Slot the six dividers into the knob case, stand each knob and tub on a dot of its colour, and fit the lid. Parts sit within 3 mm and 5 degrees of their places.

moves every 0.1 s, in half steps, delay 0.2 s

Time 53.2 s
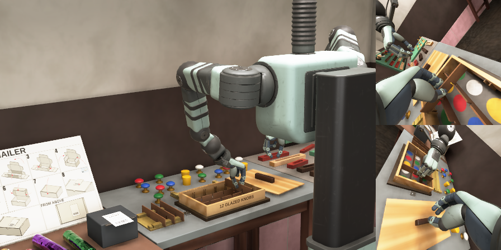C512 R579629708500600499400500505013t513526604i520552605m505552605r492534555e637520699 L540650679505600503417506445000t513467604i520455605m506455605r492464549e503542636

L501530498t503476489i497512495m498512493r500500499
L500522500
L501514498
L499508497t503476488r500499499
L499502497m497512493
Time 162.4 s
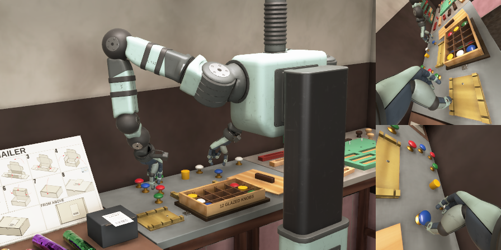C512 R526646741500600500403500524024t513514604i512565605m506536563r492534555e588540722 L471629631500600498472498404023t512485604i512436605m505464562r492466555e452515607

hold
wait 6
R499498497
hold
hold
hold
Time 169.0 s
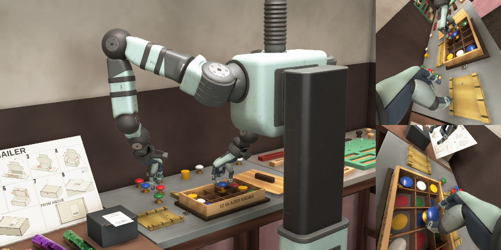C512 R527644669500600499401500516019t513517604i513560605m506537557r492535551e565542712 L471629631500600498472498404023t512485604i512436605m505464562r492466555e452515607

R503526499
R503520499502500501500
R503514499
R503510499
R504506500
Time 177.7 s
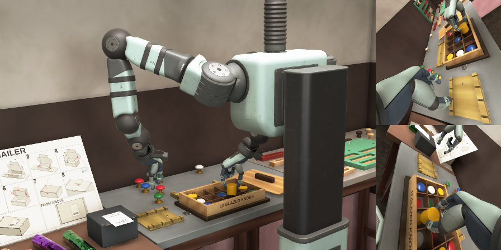C512 R534640659500600499401500516019t513517604i513560605m506537557r492535550e560542708 L471629631500600498472498404023t512485604i512436605m505464562r492466555e452515607

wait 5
R503502499
hold
hold
hold
R501512498
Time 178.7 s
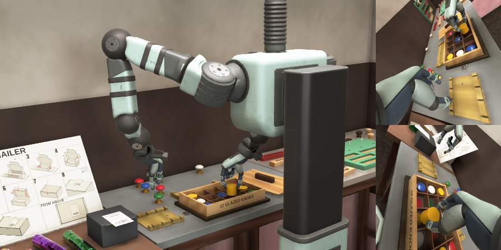C512 R534640659500600499401500516019t513517604i513560605m506537557r492535550e560542708 L471629631500600498472498404023t512485604i512436605m505464562r492466555e452515607

R499526497501500498500
R499532497500500496500
R501532498
R502528501499502497500
R503520499
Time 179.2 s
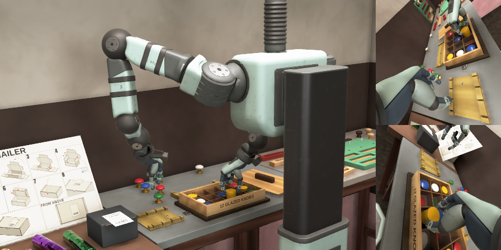C512 R534647659502600499401503516019t513517604i513560605m506537557r492535550e558547707 L471629631500600498472498404023t512485604i512436605m505464562r492466555e452515607

R503516499
R503512499501500498500
R503506499
hold
hold
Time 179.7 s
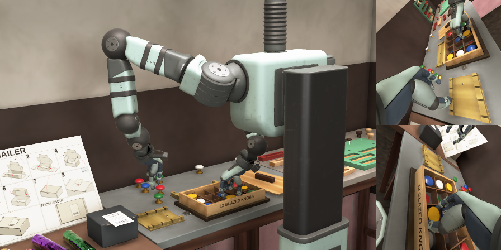C512 R533651659504600499401504517018t512518604i513561605m506537557r492535550e558550706 L471629631500600498472498404023t512485604i512436605m505464562r492466555e452515607

hold
Rt501502500i500497500
Rt500499500i500499500
Ri500501500
Rt500498500
Ri500501500
Rt500497500
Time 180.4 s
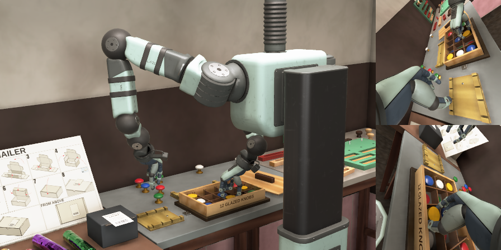C512 R534651659504600499401504517019t512518604i513562606m506537557r492535550e558550706 L471629631500600498472498404023t512485604i512436605m505464562r492466555e452515607

hold
Rt499496500i500501500
R500486500t499495501
R497462501
R473454505i501501500
R433464515499502502500t501500500i500501500m500500503r500499502
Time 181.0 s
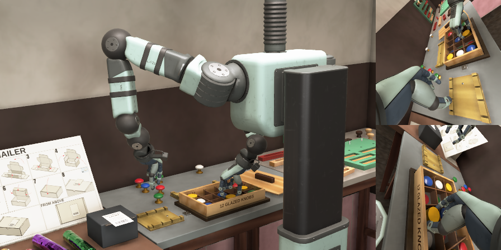C512 R533648659504600499401504516023t512514604i513564606m506537557r492535550e558548707 L471629631500600498472498404023t512485604i512436605m505464562r492466555e452515607

R404480521501504503500m500500504r500499504
R394492523501504503500m500500504
R394496523501504503500m500500503r500500503e481500484
R396496524501504503500
R396498524501504503500
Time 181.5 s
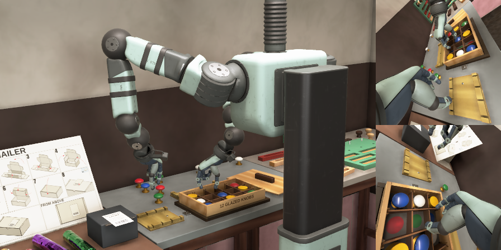C512 R508643665503600499402503519024t513514604i513564606m506536561r492534554e554542704 L471629631500600498472498404023t512485604i512436605m505464562r492466555e452515607

R394498523501504503500
R395500521501504503500
R399504523501504503500
R413508521500504504500e477538465
R439516513e488548474
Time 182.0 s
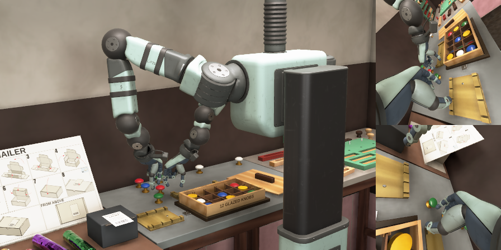C512 R479643672502600500403502523023t513514604i513564606m506536562r492534555e546546694 L471629631500600498472498404023t512485604i512436605m505464562r492466555e452515607

R467516509e494542484
R489506506
hold
hold
hold
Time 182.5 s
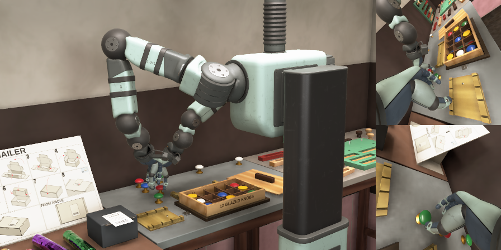C512 R469646674500600500403500524023t513514604i513564606m506536562r492534555e544553691 L471629631500600498472498404023t512485604i512436605m505464562r492466555e452515607

hold
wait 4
R504514500t500497500i500503500
R504530500500502500500t500496500i500504500e502532492
R504536497e507546494
R503532499498500499500
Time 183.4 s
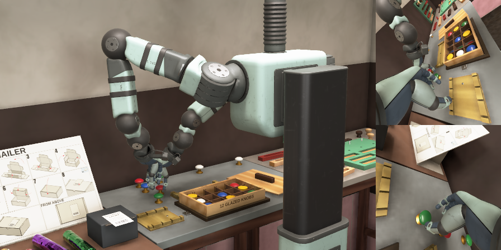C512 R469648674500600500403500524025t513513604i513566606m506536562r492534555e544556690 L471629631500600498472498404023t512485604i512436605m505464562r492466555e452515607

R503518499
hold
hold
hold
hold
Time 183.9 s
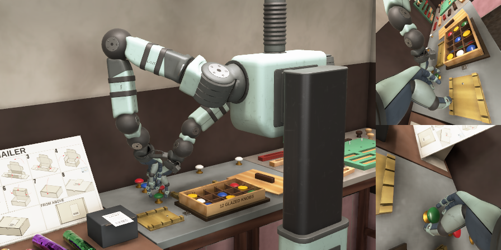C512 R469654674501600499403501525029t513511604i513568605m506536562r492534555e545561689 L471629631500600498472498404023t512485604i512436605m505464562r492466555e452515607

hold
R504496502
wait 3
Rt500504500i500497500
Rt500506500i500495500
hold
Rt500505500i500495500
Rt500504500i500494500
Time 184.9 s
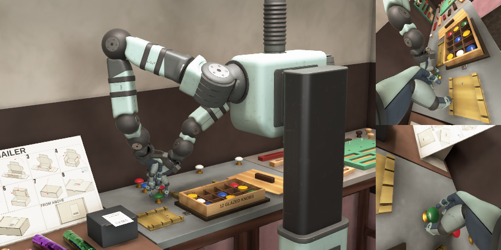C512 R469654674501600499403501525023t513515605i513564606m506536562r492534555e545561689 L471629631500600498472498404023t512485604i512436605m505464562r492466555e452515607

Rt500504500i500494500
Rt500501500i500497500
Rt500505499i500495499m500500499r500500499
R503484499i501496499m500500497r500500498
R503458499t500508499i501493499
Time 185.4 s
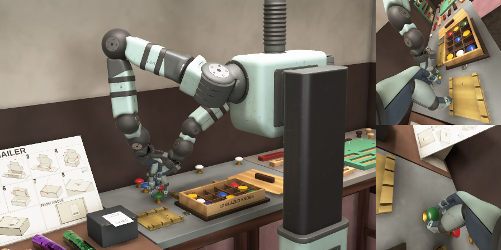C512 R469654674501600499403501525020t513516605i512561606m506536562r492534555e545561689 L471629631500600498472498404023t512485604i512436605m505464562r492466555e452515607

R517438497m500500497r500500498
R544428490t500507499m500500498r500500498
R575440482500496500500m500500498r500500498e534452551
R597466477500494500500
R607488475500494500500
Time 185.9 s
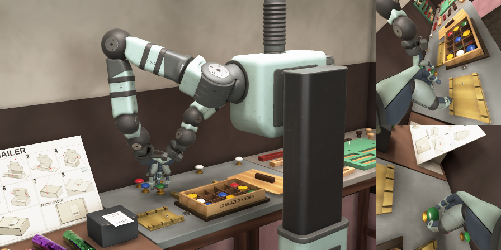C512 R475640672500600499403500524018t512518605i513561606m506536558r492534552e549548698 L471629631500600498472498404023t512485604i512436605m505464562r492466555e452515607

R611498475500494500500t501506499r500501499
R610500472500494500500
R608504471500494500500
R593510475500494500500e529512523
R568520483
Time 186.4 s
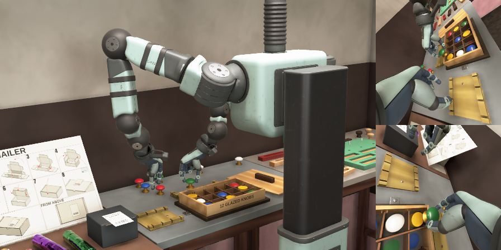C512 R504638665500600499402500518018t513518605i513561606m506536557r492535550e559545708 L471629631500600498472498404023t512485604i512436605m505464562r492466555e452515607

R540518490
R518510495
hold
hold
hold
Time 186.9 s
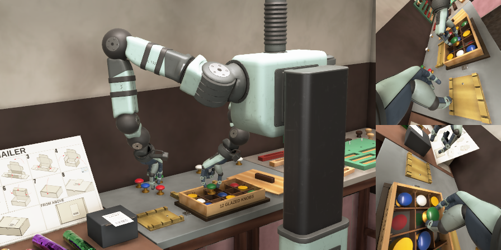C512 R517641662500600500401500517018t513517605i513561606m506536557r492535550e562548710 L471629631500600498472498404023t512485604i512436605m505464562r492466555e452515607

hold
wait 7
R501500498
hold
hold
hold
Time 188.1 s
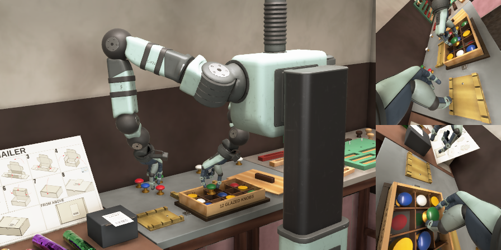C512 R517642662500600499401500517018t513517605i513561606m506536557r492535550e562548710 L471629631500600498472498404023t512485604i512436605m505464562r492466555e452515607

R504512500500498500500
R504526500
R503530499
R503530499
R503524499500500500500
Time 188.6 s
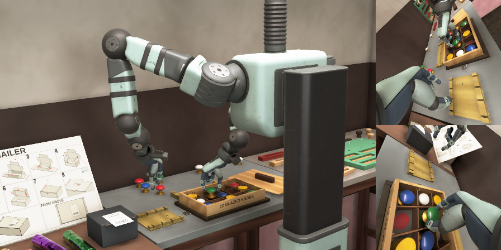C512 R517646662500600499401500516018t513517605i513561606m506536557r492535550e562551709 L471629631500600498472498404023t512485604i512436605m505464562r492466555e452515607

R503520499
R502516501
R503512499
hold
hold
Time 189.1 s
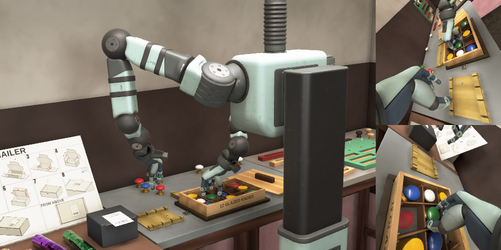C512 R517652662500600499401500516018t513518605i513561606m506536557r492535550e561555708 L471629631500600498472498404023t512485604i512436605m505464562r492466555e452515607

hold
Rt500503499i500497499
Rt501500500i500499500
Rt500499500i500501500
hold
Rt500498500i500501500
hold
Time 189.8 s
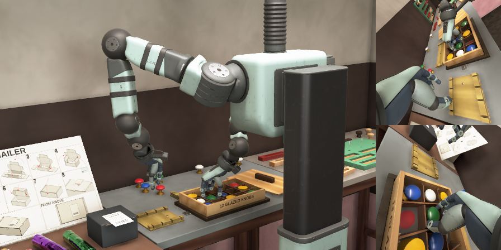C512 R517652662500600499401500516019t513517604i512562606m506536557r492535550e561555708 L471629631500600498472498404023t512485604i512436605m505464562r492466555e452515607

Rt500495500i500503500
Rt500494500
Ri501504500
Rt500493501
Rt500492501i501505500
hold
R503486499t499491500i500506500
R503464499i500507500
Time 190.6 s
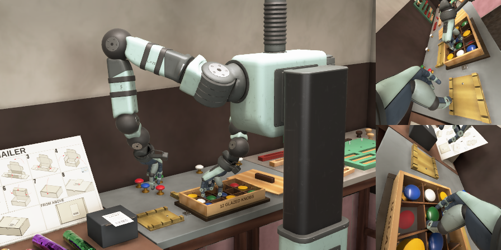C512 R517652662500600499401500516020t513516605i513562606m506536557r492535550e561555708 L471629631500600498472498404023t512485604i512436605m505464562r492466555e452515607

R486454511t499491500e507468510
R456456532500498500500t499492500e508464511
R432472550t500502500i500499500m500500502r500499502
R423486557500496500500t500506500i500496500m500500504r500499503
R418494557500494500500t500507500i499495500r500499504
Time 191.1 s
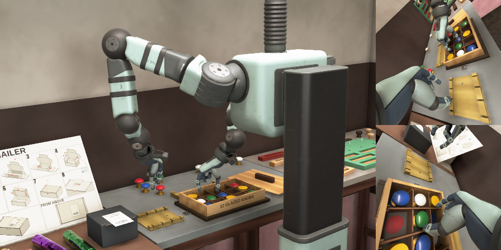C512 R510643667500600499401501515032t513508605i513569606m506536557r492535550e562547710 L472629631500600498472498404023t512485604i512436605m505464562r492466555e452515607

R417498558500494500500m500500503
R419498559r500500502e483508485
R422498558502496501500e480518482
R423500557501494503500
R424504555499496502500
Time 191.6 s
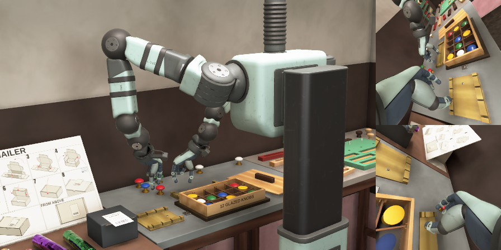C512 R487642683501600499401501511023t513515605i512564606m506536562r492534555e557547706 L471629631500600498472498404023t512485604i512436605m505464562r492466555e452515607

R436510547500498500500m499500501
R454516532
R476514518501498503500
hold
R504500502
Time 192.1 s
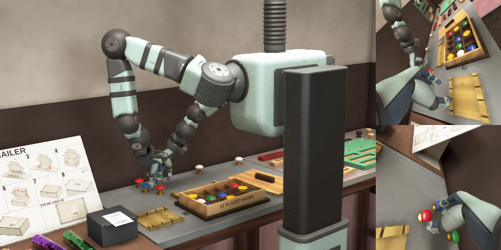C512 R469646696501600499400501507023t513515605i512564606m505536562r492534555e551554699 L471629631500600498472498404023t512485604i512436605m505464562r492466555e452515607

hold
R502498501
hold
hold
hold
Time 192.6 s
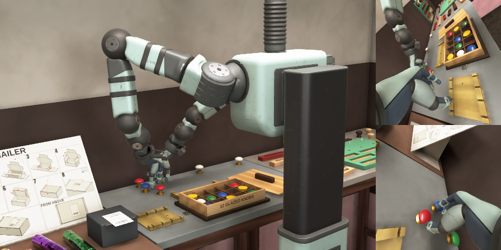C512 R469646696500600499400500507023t513515605i512564606m505536562r492534555e551554699 L471629631500600498472498404023t512485604i512436605m505464562r492466555e452515607

hold
hold
R504512497t500497500i500503500
R503528495t500496500i500504500
R503534495
R504530497500502500500
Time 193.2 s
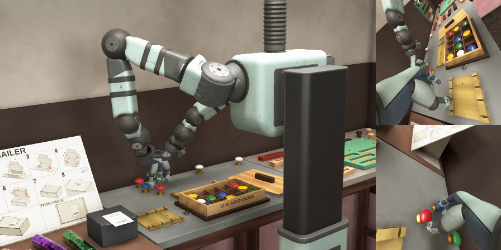C512 R469649696500600500400500507026t513513605i512566606m505536562r492534555e550557697 L471629631500600498472498404023t512485604i512436605m505464562r492466555e452515607

R504518500
R503504499500500500500
hold
hold
Rt500503500i500498500
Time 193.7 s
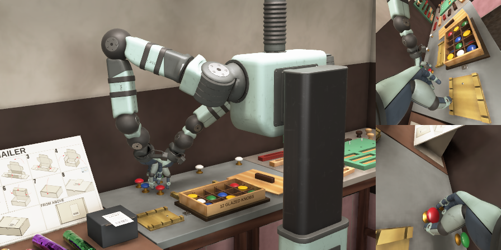C512 R469654695501600499400501507028t513511605i512568606m505536562r492534555e549561695 L471629631500600498472498404023t512485604i512436605m505464562r492466555e452515607

Rt500506500i500495500
Ri500495500
Rt500505500i500494500
Rt500505500i500494500
Rt500505500i500494500
Rt500502499i500496499
Rt501505499i501494499m500500498r500500499
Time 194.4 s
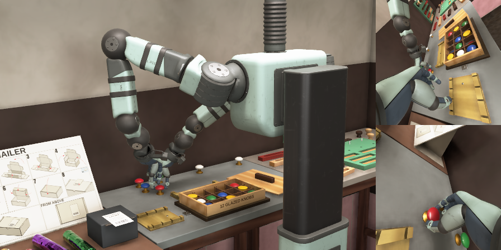C512 R469654695501600499400501507019t513517605i512562606m505536562r492534555e549561695 L471629631500600498472498404023t512485604i512436605m505464562r492466555e452515607

R503494499m501500497r500500498
R503472499t501507499i501493499
R507448499t500507499m500500497r500500498
R524434487
R544432468500502500500m500500498r500500498e525440541
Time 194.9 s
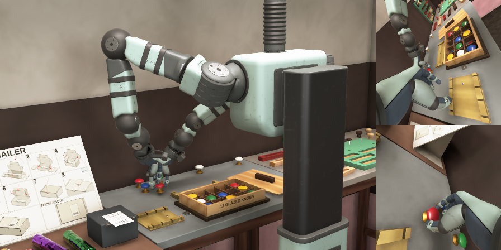C512 R470646695500600500400501508018t513517605i513560606m505536559r492534553e550556698 L471629631500600498472498404023t512485604i512436605m505464562r492466555e452515607

R565452451
R582476439500504500500
R587490432m500501499r500501499
R587498432500504500500
R587500432e514498513
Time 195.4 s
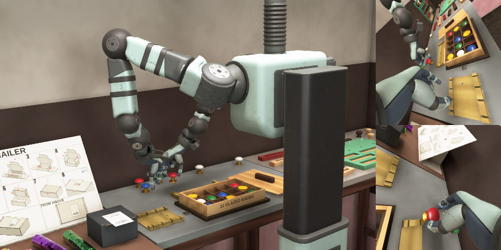C512 R487637681500600500401500510018t513517605i513560606m505536557r492534551e558543707 L471629631500600498472498404023t512485604i512436605m505464562r492466555e453515607

R587500432498504499500e510506511
R587500432498504499500e503510504
R589500433500504500500e495514496
R583502435500504500500e488522488
R579508440e482530483
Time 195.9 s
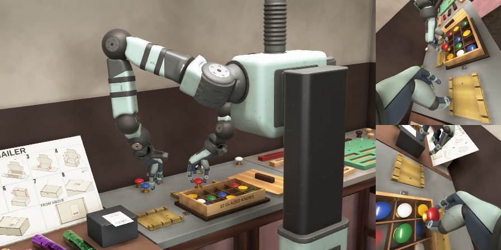C512 R510638663500600499401500514019t513517605i513560606m505537557r492535550e560544709 L471629631500600498472498404023t512485604i512436605m505464562r492466555e452515607

R561516454501502498500e481536480
R541518469e488536483
R521512483e494520493
hold
hold
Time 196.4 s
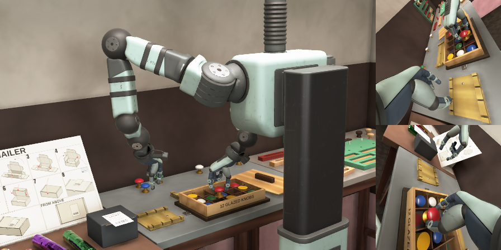C512 R524641652501600499401501516019t513517605i513560606m505537557r492535550e556552705 L471629631500600498472498404023t512485604i512436605m505464562r492466555e452515607

hold
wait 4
Rt502507499i500494499
hold
hold
R501516498499500497500
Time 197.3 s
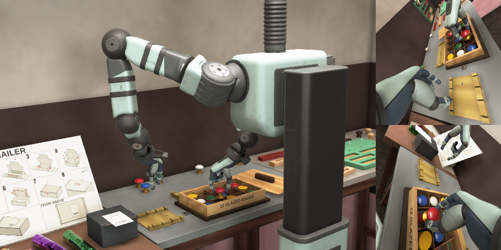C512 R524641652501600500401501516019t513517605i512560606m505537557r492535550e556552704 L471629631500600498472498404023t512485604i512436605m505464562r492466555e452515607

R501534498
R501536498500500496500
R501530498498500495500
R503524499498500495500
R503516499t500506499
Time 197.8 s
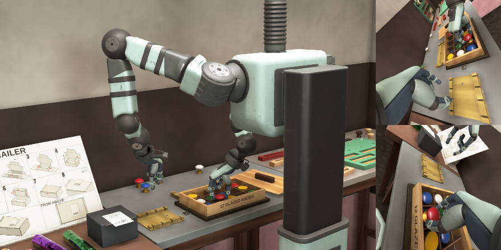C512 R524649652505600499401505516019t514517605i512560606m505537557r492535550e555555703 L471629631500600498472498404023t512485604i512436605m505464562r492466555e452515607

R503508499
hold
hold
Rt499505499i500495499
Rt500501500i500498500
Rt500499500i501500500
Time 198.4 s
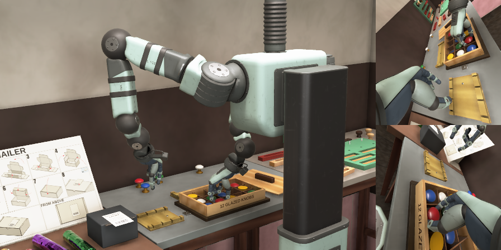C512 R524651652506600498401506516019t514518605i512561606m505537557r492535550e555556703 L471629631500600498472498404023t512485604i512436605m505464562r492466555e452515607

Ri501500500
Rt500498500i500501500
Rt500497500
Rt500495500i500503500
hold
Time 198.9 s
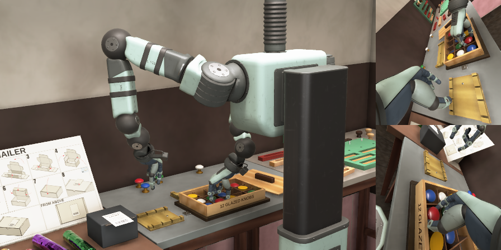C512 R524651652506600498401506516019t514518604i512562606m505537557r492535550e555556703 L471629631500600498472498404023t512485604i512436605m505464562r492466555e452515607

Rt500494500
Rt500493500i500504499
Rt500492501i500504500
Rt500491501i499505500
R503494499
R503472504t500490500i499506500
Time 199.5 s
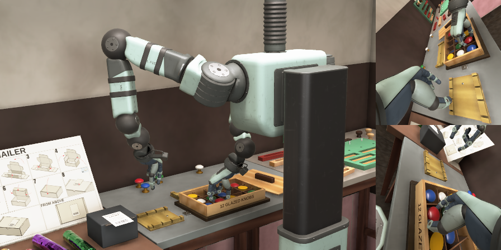C512 R524651652506600498401506516020t514518604i513562605m505537557r492535550e555556703 L471629631500600498472498404023t512485604i512436605m505464562r492466555e452515607

R500452513t500490500
R493458552i500501500e533450538
R488474592502502501500t500503500i501498500m500500502r500499502e559448552
R484486610t500506500i501497500m500499504r500499503e571456551
R485496612499502502500t499506500m500500504r500499504
